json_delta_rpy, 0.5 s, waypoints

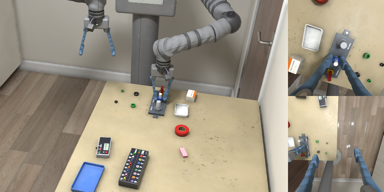R 567 -164 268, 0 0 -100, 11 -99 0, 124. L 535 120 42, 4 0 -100, 11 -99 0, 24. Camera 2032 132 1083, -82 -5 -57, -9 99 5

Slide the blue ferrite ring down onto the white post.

{"right": {"position": {"x": -0.1, "y": 0.0, "z": 0.2}}, "left": {"position": {"x": 0.0, "y": 0.0, "z": -14.0}, "rotation": {"roll": 0.0, "pitch": 0.1, "yaw": 0.0}, "grip": 0.12}}
